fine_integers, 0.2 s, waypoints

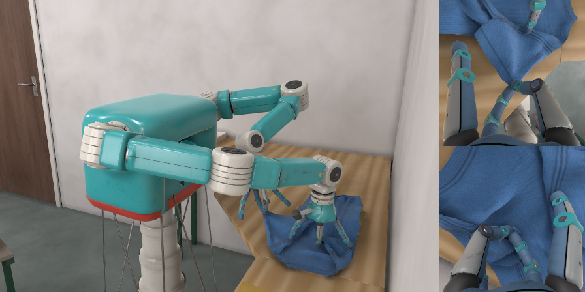R 524 28 28, -1 5 -100, -16 99 5, 0, tips 0 -8 121, 76 0 121, 0 3 118, -82 0 119. L 351 58 68, 31 -16 -94, 62 -71 32, 0, tips 0 7 121, 83 0 119, 0 -3 118, -75 0 122. Base. Camera 661 -901 564, -42 87 -28, 90 43 0
52406,2801,2776,2539,-31286,-808,0,0,-831,12120,7607,0,12136,0,270,11777,-8204,0,11941,35082,5820,6802,26681,10337,3396,0,0,703,12072,8286,0,11892,0,-274,11819,-7513,0,12170,0,0,0

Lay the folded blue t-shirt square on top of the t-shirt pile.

52544,2680,4322,3636,-31224,-253,0,0,1364,10420,7581,0,12130,0,-2132,9673,-8523,0,11746,35075,5829,6808,26677,10338,3396,0,0,-1394,10464,8508,0,11757,0,2190,9598,-7591,0,12168,19,-4,3
